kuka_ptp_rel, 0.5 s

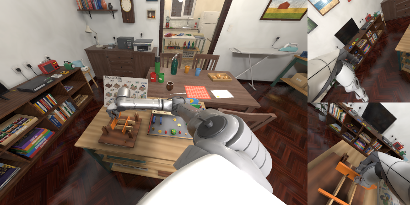R joints 39 43 -45 102 50 -64 14, 665 -173 125, -4 -3 -100, 77 64 -5, 2, tips 17 42 134, 26 60 136, 7 60 135, -12 42 66. L joints 119 129 -87 133 -86 84 -137, 353 420 492, -1 0 -100, -97 -26 1, 104, tips 9 10 133, 25 -112 135, 6 -113 135, -11 -113 131. Torso joints 794. Base. Head -42 42. Camera 116 -55 719, 55 -50 -67, -67 -74 0

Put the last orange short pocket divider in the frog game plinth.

R: PTP_REL {A1 -1.58, A2 -0.78, A3 -0.54, A4 -1.47, A5 -1.37, A6 2.33, A7 -0.94}
R: GRIP(0.3)
